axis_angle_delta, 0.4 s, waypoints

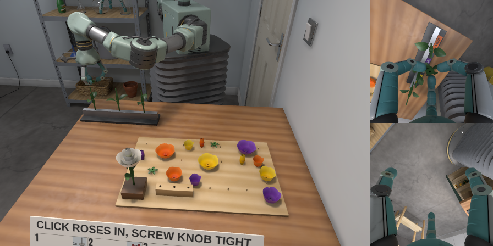R 348 -400 343, 0 0 -100, 0 100 0, 142, tips 0 -82 147, 71 41 147, -71 41 147. L 530 244 183, 0 0 -100, 50 -87 0, 25, tips 0 22 132, 18 -10 132, -16 -9 132. Base. Camera 492 1307 672, -28 -76 -58, -94 34 0

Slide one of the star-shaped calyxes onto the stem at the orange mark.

right position: 0.0 0.0 0.0; rotation: -0.59 -0.80 0.08 0.1
left position: 1.6 -0.4 -0.8; rotation: -0.46 0.89 -0.01 4.2; gripper: 1.1; thumb: 0.0 -0.2 0.1; index: -0.4 0.1 -0.2; middle: 0.3 0.0 -0.1
base: 0.0 0.0 0.0
